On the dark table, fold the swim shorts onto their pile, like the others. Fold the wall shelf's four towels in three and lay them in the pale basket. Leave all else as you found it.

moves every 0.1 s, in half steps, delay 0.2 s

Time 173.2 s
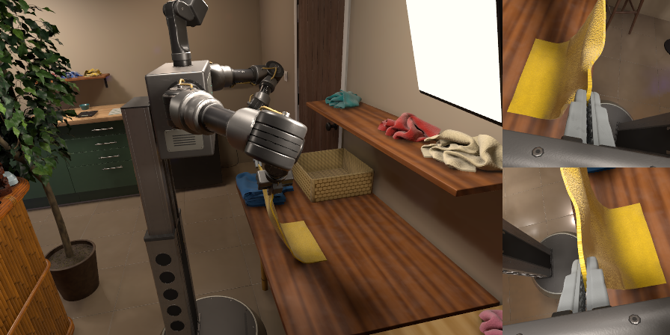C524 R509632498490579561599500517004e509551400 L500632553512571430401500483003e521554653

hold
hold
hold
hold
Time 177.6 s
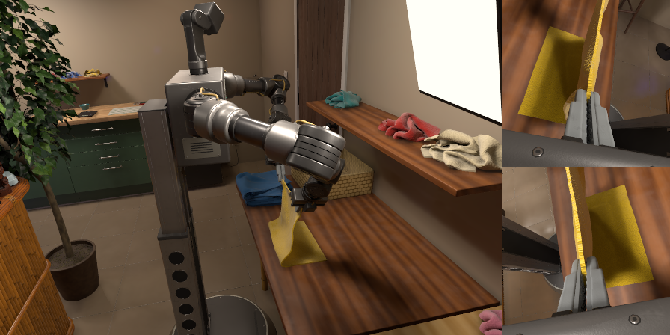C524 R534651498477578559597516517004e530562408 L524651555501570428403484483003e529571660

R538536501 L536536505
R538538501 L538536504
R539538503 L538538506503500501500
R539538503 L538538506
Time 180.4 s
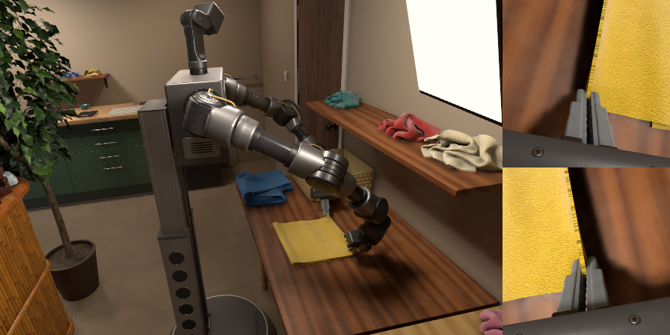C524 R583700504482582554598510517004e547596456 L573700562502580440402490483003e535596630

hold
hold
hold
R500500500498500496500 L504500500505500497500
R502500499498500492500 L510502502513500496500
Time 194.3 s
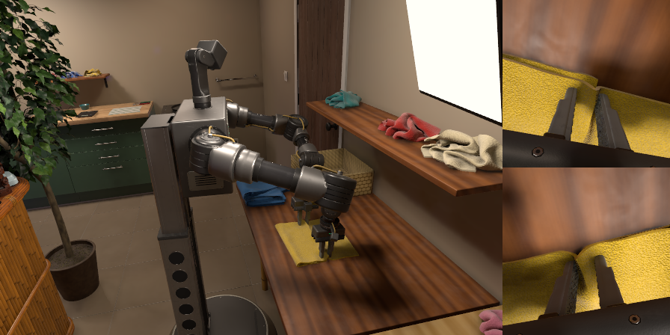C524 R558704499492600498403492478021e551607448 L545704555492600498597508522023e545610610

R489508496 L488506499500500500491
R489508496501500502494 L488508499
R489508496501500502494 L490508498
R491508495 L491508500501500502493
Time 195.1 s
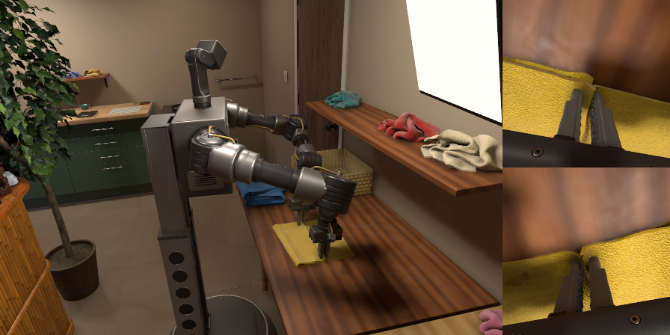C524 R555704498492600498403492478009e551607447 L543703554492600498597508522011e545610610

hold
hold
L496510500498500501500
hold
hold
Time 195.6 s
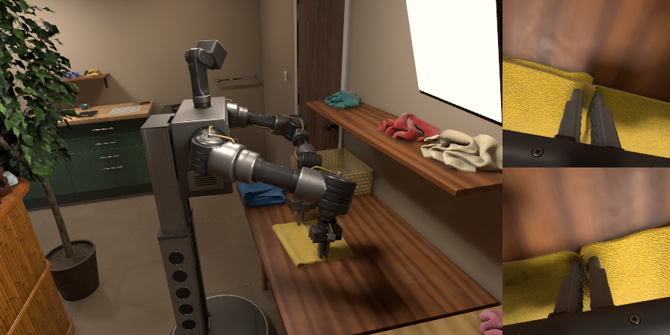C524 R555704498492600498403492478009e551608446 L542703554492600499597508522011e545610610

R496492497499500498500 L496494502501500497500
R495476498500500496500 L495478503502500495500e507472496
R497464499503500492500e504468489 L495468503503500492495e512454492
R498458501503500492500e507454492 L496462502503500492500e511452490
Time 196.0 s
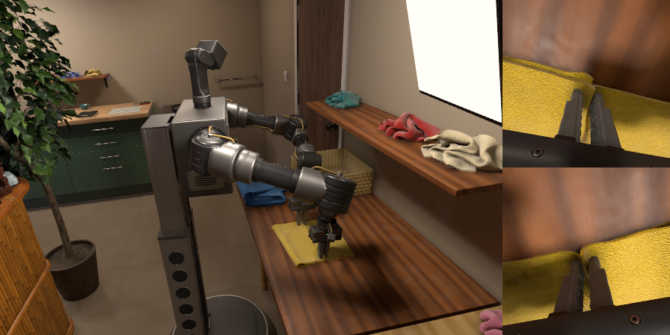C524 R555703498492600498403492478008e551607446 L542703554493600498597507522009e545610611

R498458501503500492500e506456495 L498458501503500492500e508460494
R498462501501500493500 L498460501501500493500e507456492
R499476498 L500476500
L500490500
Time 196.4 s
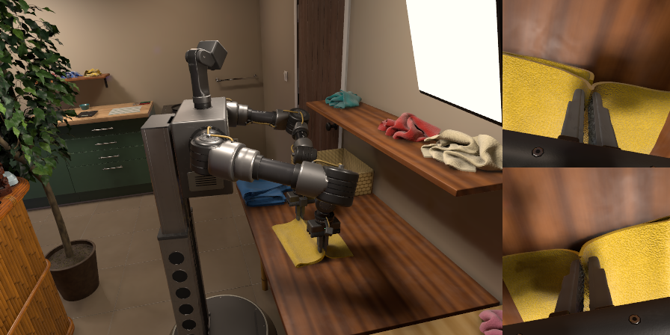C524 R554696498498600500402498478007e552600444 L542696554498600500598502522007e547601609

hold
L501500502
hold
hold
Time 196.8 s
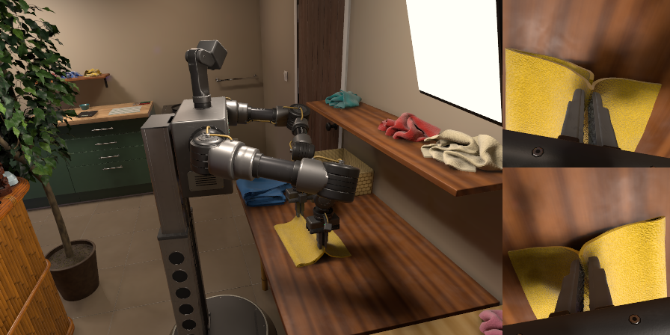C524 R554692498500600500402500478007e552597444 L542692554500600500598500522007e547597609

R501470502501500493500 L501470502502500495500e504468489
R504440503503502487500e504440496 L504440503504502489500e506426481
R504422503503502483500e504426496 L506422504504502485500e507414483
R502426504504502485500e501434497 L504426504504502485500e501416484
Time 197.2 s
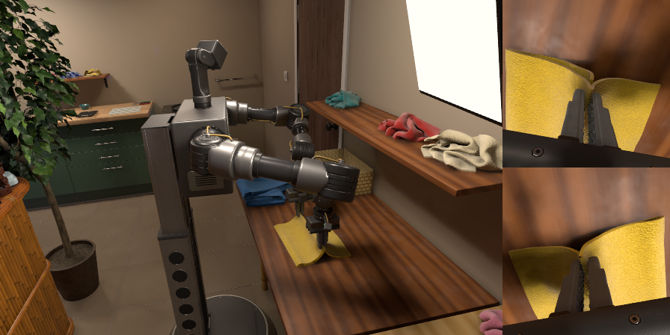C524 R554691498501600500402501478007e552596443 L542691555501600500598499522007e548596609

R503428505504502485500e501438502 L508428507504502485500e496410482
R506430508504502485500e499424507 L511432508504504485500e493414481
R506434508502502486500e499428512 L512434510504504485500e490428489
R504438509502502486500e496442511 L510438511504504485500e488430488
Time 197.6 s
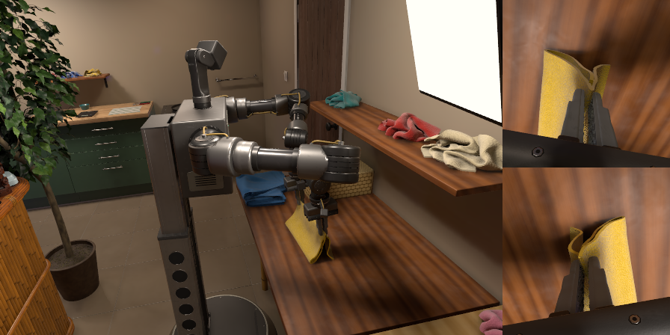C524 R555676499512599502403512480007e552582443 L543676555512599502597488521007e548578605

R505440511501506484500e497448517 L513440513503504483500e483422484
R507442514502508481500e499438530 L515442517505506482500e482426491
R509444522502508481500e498428546 L520444523504508480500e484440508
R512446528502508481500e496428555 L523446529502510481500e484450521
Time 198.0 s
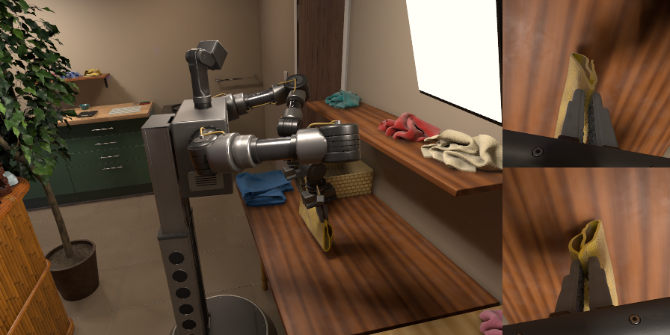C524 R556663501522597504404523483007e552570445 L546663558523597504596477518007e545562603

R513446536502510481500e494422568 L529446537502510481500
R513448540502510481500e490426574 L532448542502510481500
R515448544502508481500e487438578 L534450546502508481500
R516452546502508481500e486448576 L535452548502508481500
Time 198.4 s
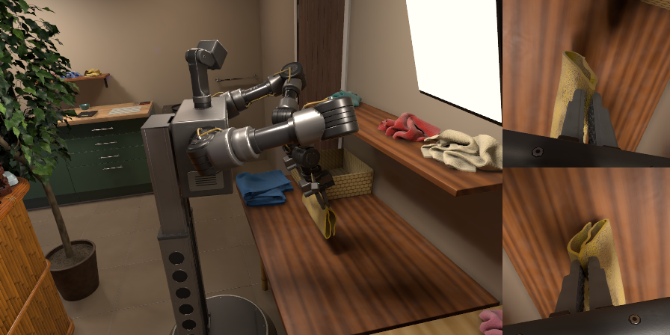C524 R559652506535594503407535489007e551555455 L550652563535594503593465511007e542551606

R517452552501510479500e479438593 L537452553503508479500
R518456554501510479500e474440596 L540456558503510479500
R519456560502508481500e471452590 L543458564504510480500
R518462558500508482500 L542462562502508481500
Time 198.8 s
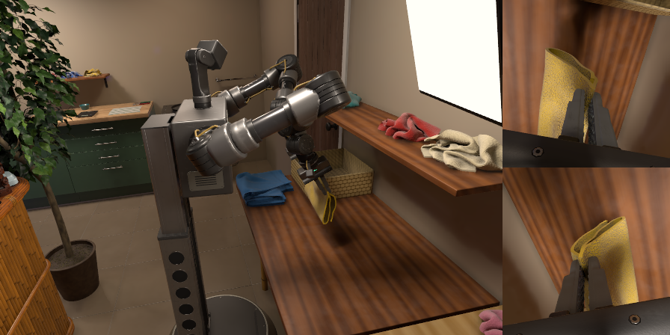C524 R562642515547588502412547495007e548543471 L557642572547588502588453506006e538545617

R511476539501506488500 L528476539
L512490514
hold
L499498494502500499500
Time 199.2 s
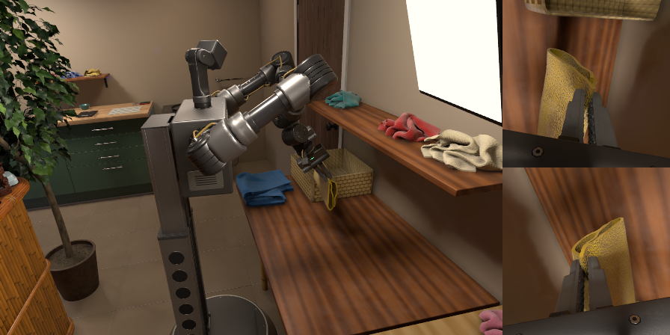C524 R565635526557582499418557500007e543536487 L565635584557582500582443500006e534543631

hold
L499500503
R500498504
L500502504
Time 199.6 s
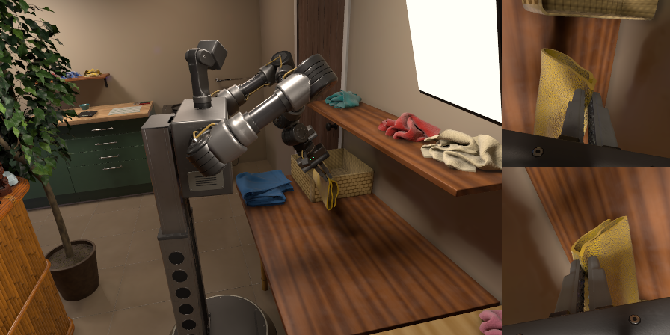C524 R565635525557582500418557500007e543536487 L565635583557582501582443500006e534542631

R500500500
R500500500
hold
hold
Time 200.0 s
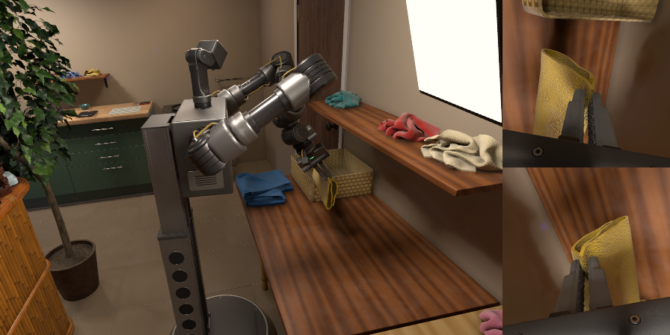C524 R565635526557582500418557500007e543536487 L565635584557582500582443500006e534543632

hold
hold
hold
hold
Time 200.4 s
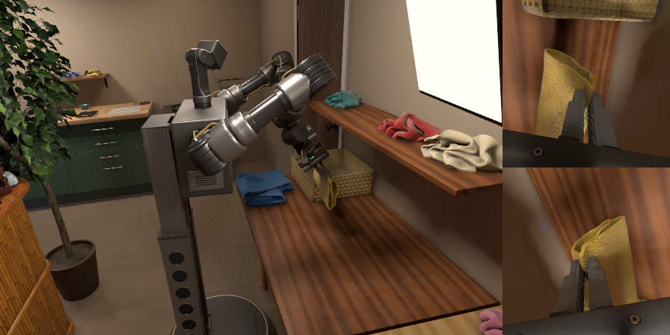C524 R565635526557582500418557500007e543536487 L565635584557582500582443500006e534543632

hold
hold
hold
hold
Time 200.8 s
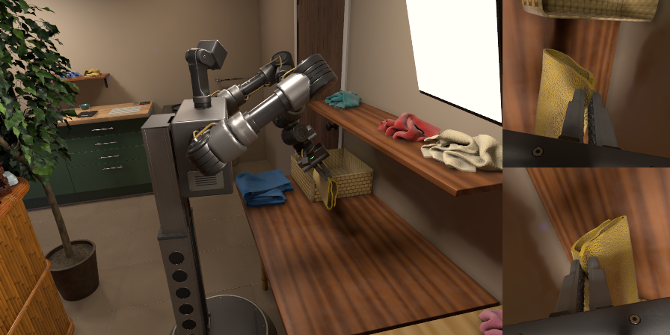C524 R565635526557582500418557500007e543536487 L565635584557582501582443500006e534543632

hold
hold
hold
B500500501
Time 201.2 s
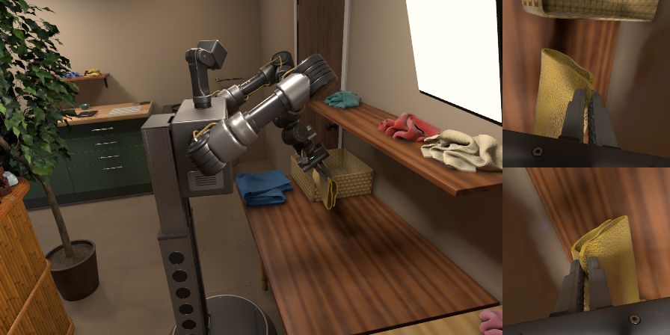C524 R565635526557582500418557500007e543536487 L565635584557582500582443500006e534543632

B500500506
B500500514
B500500524
L500500504 B500500533
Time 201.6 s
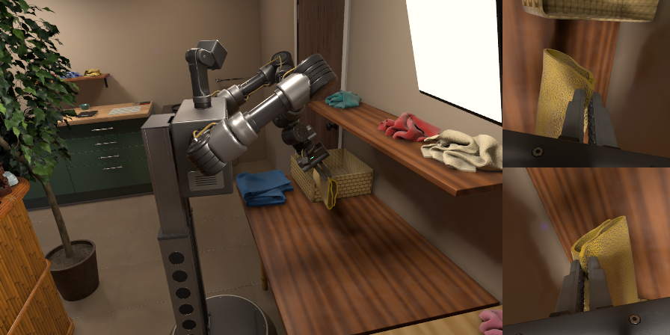C524 R565635527557582500418557500007e544536488 L565635585557582501582443501006e533543632

B500500542
B500500549
R499498503 B500500556
L498498501 B500500562
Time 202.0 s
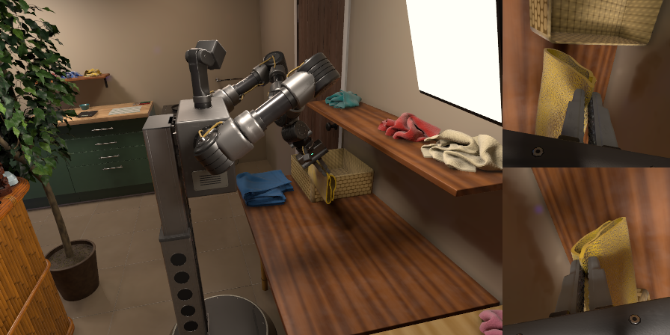C524 R566635539557582506418557492007e548536498 L560635596557582506582443508006e524543641

B500500568
R498500501 B500500571
R498500501 B500500575
L498500501 B500500580
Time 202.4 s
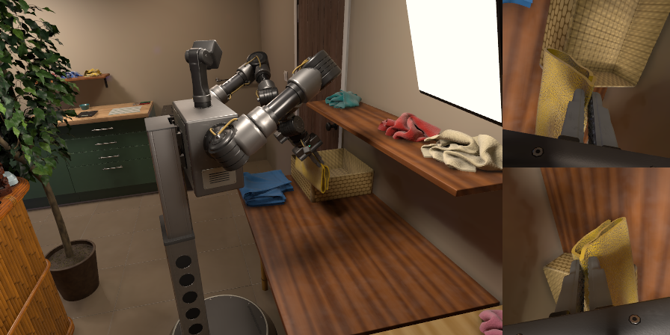C524 R564635562555582516421557477007e553536519 L547635617555582517579443523006e504543655

B500500581
B500500582
R498498501500498500500 B500500581
B500500579
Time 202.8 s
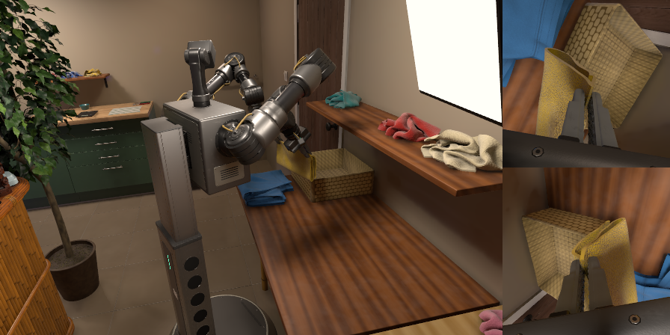C524 R555635590550582528429557459007e555536546 L526635641549582529571443541006e474543666

B500500578
B500500574
R501500497 B500500571
B500500564
